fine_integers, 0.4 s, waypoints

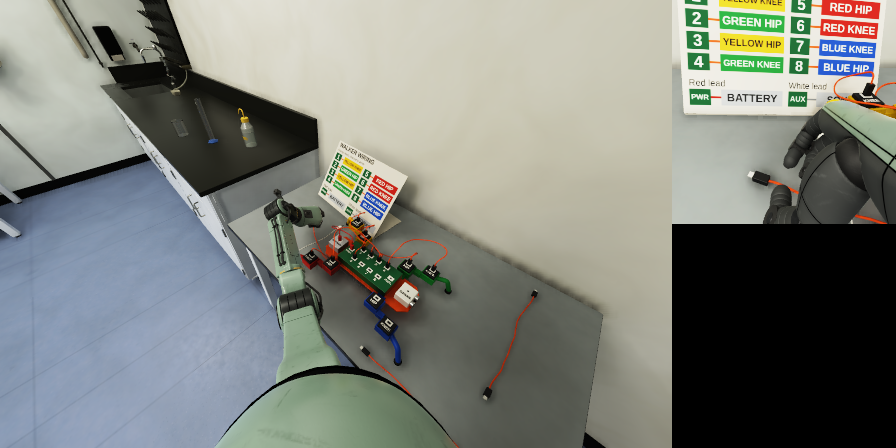R 845 120 50, 47 16 -87, 29 -96 -2, 12, tips 22 35 129, 24 79 131, 8 53 89, -13 49 79. Base. Head 0 44. Camera 113 0 736, 72 0 -69, 0 -100 0
84462,12035,4966,-29206,-4201,-7654,1203,2227,3450,12863,2353,7858,13053,831,5270,8898,-1332,4853,7942,0,0,0,-5,7674

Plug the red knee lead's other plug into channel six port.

88157,11186,87,-29155,-3974,-7748,1240,2228,3445,12864,2322,7918,13045,832,5275,8905,-1334,4866,7884,3,0,3,1,7678
